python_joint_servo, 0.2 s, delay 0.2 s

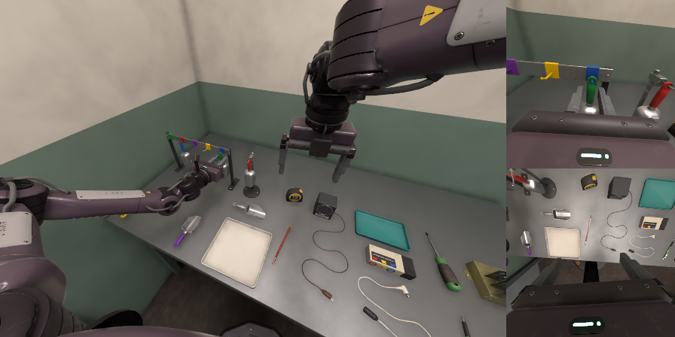R joints 163 4 -139 102 -34 64 -172, 442 -36 371, 0 0 -100, 0 -100 0, 110. L joints 79 66 -119 101 36 -23 80, 656 286 182, 98 -17 -11, -17 -99 0, 27. Torso joints 719. Base. Camera 137 22 637, 72 17 -67, 23 -97 0
right.servo_j([2.841, 0.074, -2.430, 1.777, -0.591, 1.109, -3.006])
right.gripper.move(0.110)
left.servo_j([1.383, 1.158, -2.075, 1.769, 0.623, -0.407, 1.401])
left.gripper.move(0.027)
torso.move(0.719)
base.move(0.000, 0.000, 0.000)

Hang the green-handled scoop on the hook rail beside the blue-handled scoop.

left.gripper.move(0.000)
